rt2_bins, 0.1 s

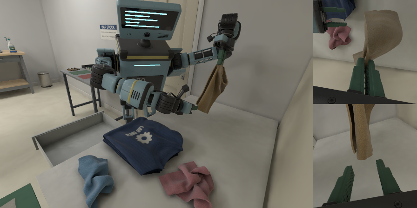R 503 137 1030, -36 87 -34, 92 39 1, 39. L 457 300 1237, 30 -25 -92, -17 94 -31, 4. Base. Camera 1076 -266 1353, -85 31 -43, 33 94 4

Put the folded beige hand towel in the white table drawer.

0 126 131 128 128 128 128 151 128 128 128 128 128 128 254 128 128 128
